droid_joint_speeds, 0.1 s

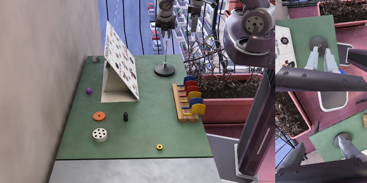R joints 7 9 25 132 0 13 -7, 300 -221 241, 0 0 -100, 0 100 0, 94. L joints -24 32 21 94 47 32 72, 433 -69 242, -1 -42 -91, -100 3 -1, 20. Torso joints 829. Base. Camera 261 1124 781, 21 -76 -61, -97 -26 -1

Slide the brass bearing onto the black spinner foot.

[0.00, 0.00, 0.00, 0.00, 0.00, 0.00, -0.01, 0.00, 0.39, -0.19, 0.32, 0.20, 0.31, -0.09, -0.68, 0.64, 0.000, 0.000, 0.000, 0.00]
